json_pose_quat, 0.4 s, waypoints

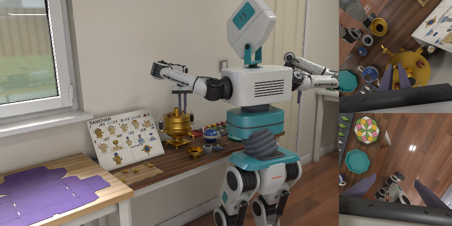R 220 -360 299, 0 0 -100, -85 -53 0, 128. L 490 218 241, 0 0 -100, 40 92 0, 17. Base. Camera -1276 957 730, 91 -33 -25, -35 -93 -4
{"right": {"position": [0.220, -0.360, 0.299], "rotation": [0.002, -0.874, 0.485, 0.000], "gripper": 0.128}, "left": {"position": [0.490, 0.218, 0.241], "rotation": [0.000, -0.206, -0.979, -0.001], "gripper": 0.017}, "base": [0.000, 0.000, 0.000]}

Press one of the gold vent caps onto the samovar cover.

{"right": {"position": [0.220, -0.360, 0.298]}, "left": {"position": [0.491, 0.220, 0.228], "gripper": 0.000}}
